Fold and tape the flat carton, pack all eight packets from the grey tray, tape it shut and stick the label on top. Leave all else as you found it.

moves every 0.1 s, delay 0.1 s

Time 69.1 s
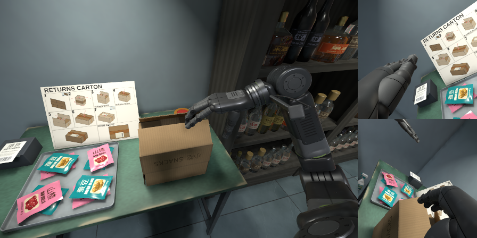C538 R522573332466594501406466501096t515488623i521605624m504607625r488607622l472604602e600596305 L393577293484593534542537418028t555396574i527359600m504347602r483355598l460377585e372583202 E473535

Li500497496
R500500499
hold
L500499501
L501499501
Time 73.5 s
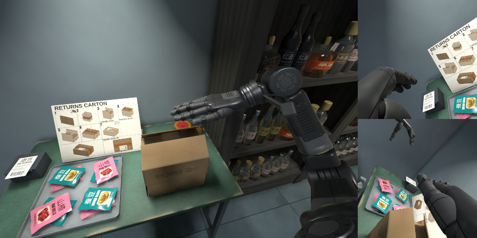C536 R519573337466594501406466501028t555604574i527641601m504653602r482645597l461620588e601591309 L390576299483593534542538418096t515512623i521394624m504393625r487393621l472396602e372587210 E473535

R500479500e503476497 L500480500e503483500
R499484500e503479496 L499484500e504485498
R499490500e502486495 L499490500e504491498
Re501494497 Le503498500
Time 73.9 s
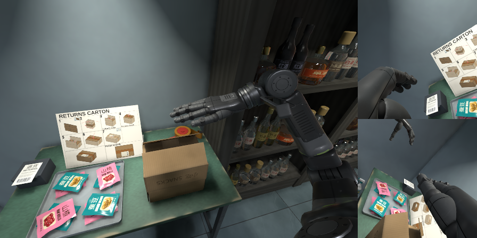C535 R519574338466594501406466501028t555604574i527641601m504653602r482645597l461620588e601592309 L389578300483593534542538418096t515512623i521394624m504393625r487393621l472396602e372589211 E473535

hold
hold
hold
hold
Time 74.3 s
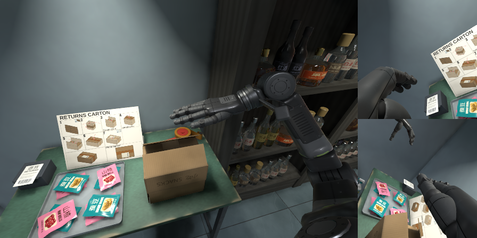C535 R519575339466594501406466501028t555604574i527641601m504653602r482645597l461621588e602592308 L389578300483593534542538418096t515512623i521394624m504393625r487393621l472396602e373590211 E473535

hold
B501499495
B503497486
B506494475
B508492466
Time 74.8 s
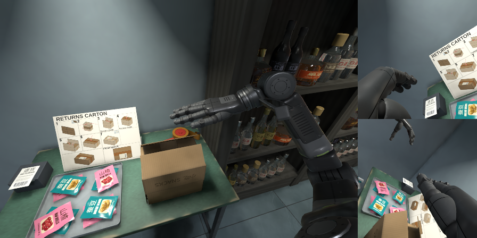C535 R519575339466594501406466501028t555604574i527641601m504653602r482645597l461621588e601592310 L389578300483593534542538418096t515512623i521394624m504393625r487393621l472396602e373590210 E473535

L501500502 B510490458
B512487449
B513485441
B514484434
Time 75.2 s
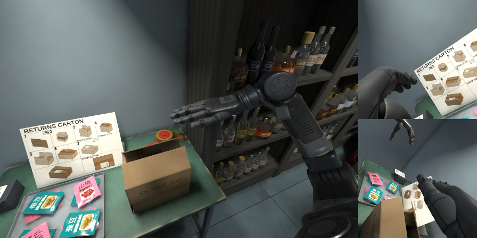C535 R519575339466594501406466501028t555604574i527641601m504653602r482645597l461621588e600592310 L389579300483593534542538418096t515512623i521394624m504393625r487393621l472396602e374590207 E473535

B515482428
B517481423
B518480420
B518479417
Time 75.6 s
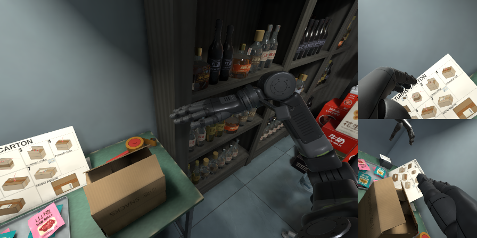C535 R519575339466594501406466501028t555604574i527641600m504653602r482645597l461621588e602592308 L389578300483593534542538418096t515512623i521394624m504393625r487393621l472396602e373590211 E473535

B519478414
B518478414
B518479414
B518479416
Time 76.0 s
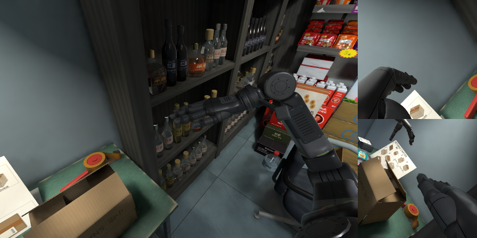C535 R519575338466594501406466501028t555604574i527641600m504653602r482645597l461621588e599592310 L389579300483593534542538418096t515512623i521394624m504393625r487393621l472396602e374590205 E473535

B518480420
B517481424
B516482428
B514484435
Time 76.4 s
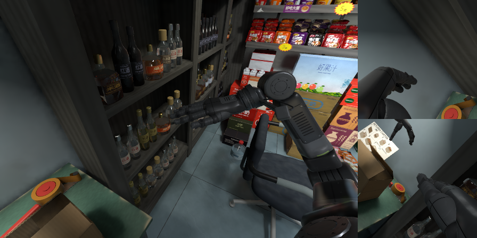C535 R519575338466594501406466501028t555604574i527641600m504653602r482645597l461621588e599592309 L389579300483593534542538418096t515512623i521394624m504393625r487393621l472396602e373590206 E473535

Rl499502497 B513485442
B511488449
B509490458
Rl500502497 B507492467
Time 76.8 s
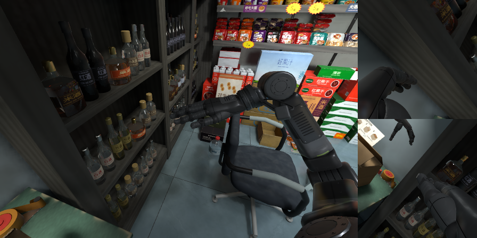C535 R519575338466594501406466501028t555604574i527641600m504653602r482645597l460621588e600592309 L389578300483593533542538418096t515512623i521394624m504393625r487393621l472396602e373590208 E473535

R499498498500500500500 B506494476
B503497486
R499499499
hold
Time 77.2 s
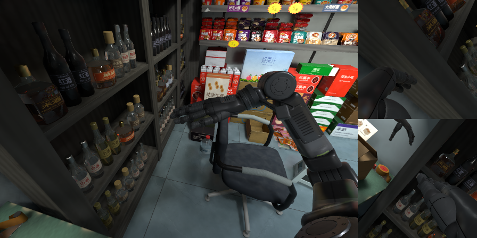C535 R519575339466594501406466501028t555604574i527641600m504653602r482645597l461621588e601592308 L389578300483593533542538418096t515512623i521394624m504393625r487393621l472396602e373590210 E473535

hold
hold
hold
hold
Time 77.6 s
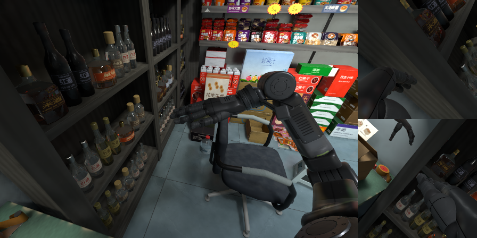C535 R519575339466594501406466501028t555604574i527641600m504653602r482645597l461621588e602592309 L389578300483593534542538418096t515512623i521394624m504393625r487393621l472396602e373590211 E473535

E504500
E521502
E548506
E581511
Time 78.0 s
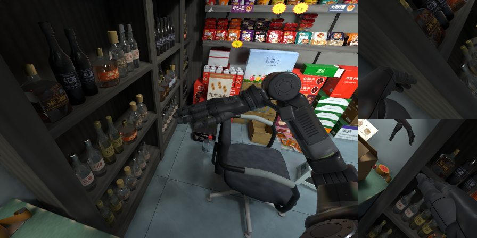C536 R526575337466594503406466507028t555604574i527641600m504653602r482645597l461621588e607592301 L394578308485593535537538415096t515512623i521394624m504393625r487393621l472396602e372590219 E477535

Ri500500499 E612516
E637519
Ri500500499 E654521
Ri500504495 E661522
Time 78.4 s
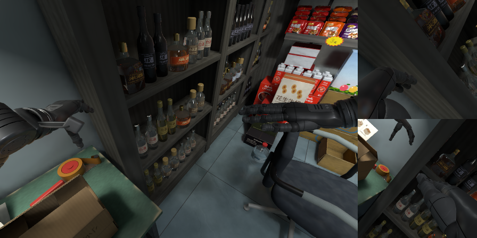C539 R569573317470594517418466546027t555604574i526639603m504653602r482645597l461621588e627590251 L437577345501593538498538407096t515512623i521394624m504393625r487393621l472396602e380589274 E501539

E657521
E642520
E619516
E589512
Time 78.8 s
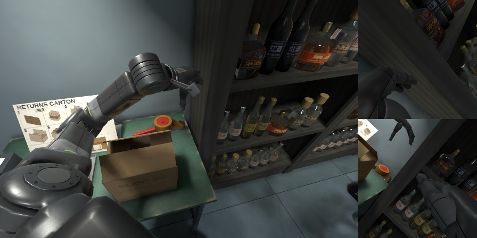C544 R608572259487594531462466586028t555604574i526640601m504653602r482645597l461621587e615588171 L519575360523593530443538427096t515512623i521394624m504393625r487393621l472396602e431587338 E538544

E553507
hold
hold
hold
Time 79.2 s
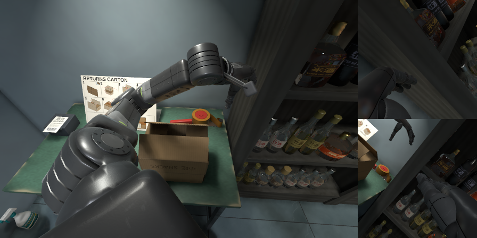C546 R612571232494594534483466593028t555604574i526640601m504653602r482645597l461621587e598588145 L550575352530593523427538443096t515512623i521394624m504393625r487393621l472396602e458586351 E552546

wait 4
L500501501
L503504502498500501500e500498501
L506509504496499503500e501495503
L508514506494499504500e501493503
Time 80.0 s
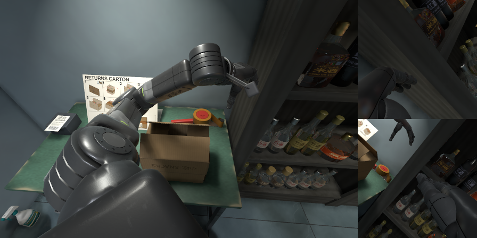C546 R612571232495594534484466593028t555604574i526640601m504653602r482645597l461622587e597588145 L551575352530593522427537443096t515512623i521394624m504393625r487393621l472396602e459586352 E552546

L510521508492498505500e500491504
L511527511491497506500e499489504
L510532514490495507500e499487505
L507536518489493507500e498485505
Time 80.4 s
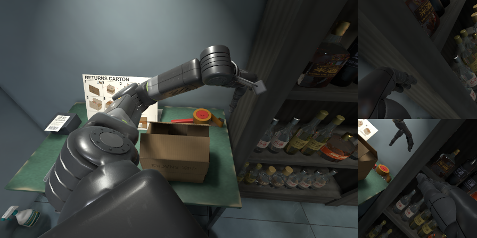C546 R612571232495594534484466593028t555604574i526640601m504653602r482645597l460622587e597588145 L554584355522597513426525438096t515512623i521394624m504393625r487393621l472396602e459582353 E552546

Rl499502497 L503542523488490508500e497485505
L498545528487488509500e497483505
L492547532488485509500e496484504
L485547537489483508500e494482504
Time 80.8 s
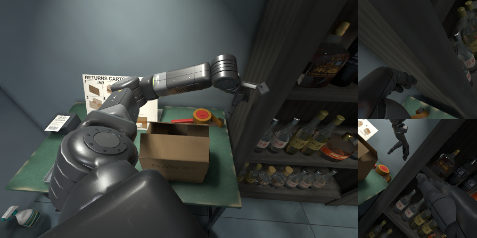C546 R612571232495594534484466593028t555604574i526640601m504653602r482645597l460622587e597588145 L556601363510600498433505426096t515512623i521394624m504393625r487393621l472396602e459576355 E552546

Rl500502497 L477547541490480507500e493483503
L470544543492479507500e491485502
L464541544493478506500e493485502
L460536545495478505500e491486501
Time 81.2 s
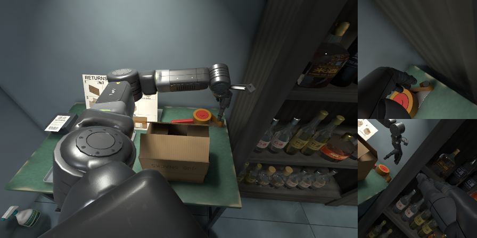C546 R612571232495594534484466593028t555604574i526640601m504653602r482645597l460621587e597588145 L545623381500599483459485410096t515512623i521394624m504393625r487393621l472396602e455568356 E552546

L458530543497479505500e493487501
L456525540498480504500e494489501
L458521536499481503500e493490500
L461516530501484502500e493491500
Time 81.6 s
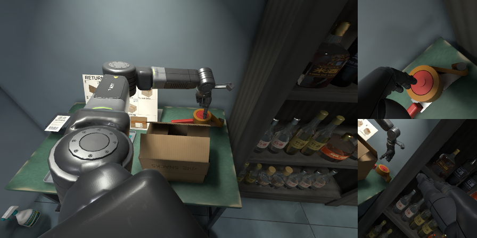C546 R612571232495594534484466593028t555604574i526640601m504653602r482645597l461621587e597588144 L530634396500598478485478404096t515512623i521394624m504393625r487393621l472396602e453564357 E552546

L467511524501487502500e495493500
L475507518501490502500e496498499
L484503512501493501500e499499500
L492501505
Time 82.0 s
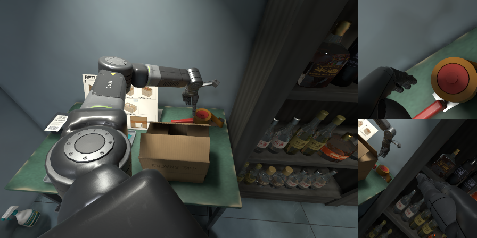C546 R612571232495594534484466593028t555604574i526641601m504653602r482645597l461621587e597588144 L516640408502598479506479402096t515512623i521394624m504393625r487393621l472396602e451562356 E552546

hold
hold
hold
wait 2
L501499499
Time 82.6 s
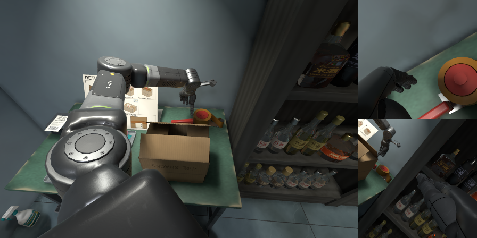C546 R612571232495594534484466593028t555604574i526641601m504653602r482645597l461621587e597588145 L515640408502598479507479402096t515512623i521394624m504393625r487393621l472396602e451562356 E552546

hold
hold
L500498499
hold
Lt500497501m500501500r500501500
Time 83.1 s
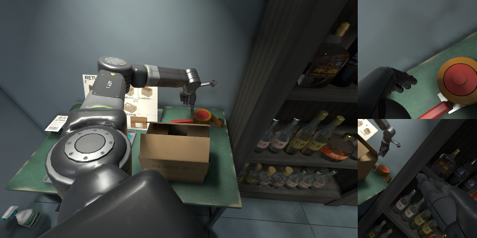C546 R612571232495594534484466593028t555604574i526641601m504653602r482645597l460622587e597588144 L515640408502598479507479402096t515512623i521394624m504393625r487393621l472396602e451561356 E552546

L500504500t500489501i500506501m500506500r500507500l500504502
L501511500t500484501i500511501m500512500r500512500l500508504
L501517500i500512501m500512500r500512500
L500518500t500489500i500512500m500512500r500512500
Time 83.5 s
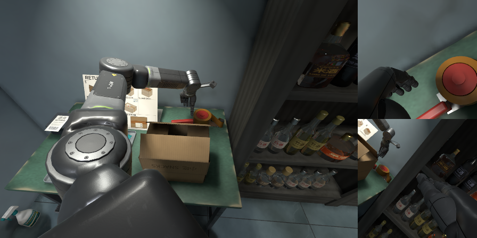C546 R612571232495594534484466593028t555604574i526641600m504653602r482645597l460622587e597588145 L515643408502598479507479402082t515500624i521403625m504402625r487402621l472401605e451562357 E552546

L501518500500499500500t500488500i500512500m500512500r500513500l501506503
L501517499t500493500i500511500m500512500r500512500l501510503
L501517499t500494500i500511500m500512500r500511500l500512503
L500517500t500496500i500505500m500505500r500505500l500508501
